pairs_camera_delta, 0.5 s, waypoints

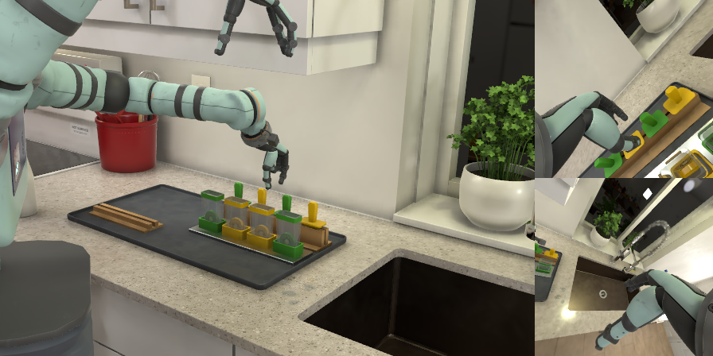R -20 -188 950, -3 95 30, 97 -5 25, 81, tips 13 -10 103, 18 89 104, 3 90 105. L 17 8 1440, -2 95 30, -60 23 -76, 20, tips 12 -17 105, 13 -62 106, 5 -37 62. Base. Camera 563, 2 -96 -29

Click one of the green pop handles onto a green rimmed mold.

R: position x=+0 y=+0 z=-1 rotation rx=-0.2 ry=-0.1 rz=+0.0 | L: position x=+7 y=-7 z=+16 rotation rx=+0.3 ry=+0.1 rz=-0.1 grip=+1 thumb thumb_x=+0 thumb_y=+0 thumb_z=+0 index index_x=+0 index_y=+0 index_z=+0 middle middle_x=+0 middle_y=+0 middle_z=-1 | base forward=+0 left=+0 turn_left=+0.0
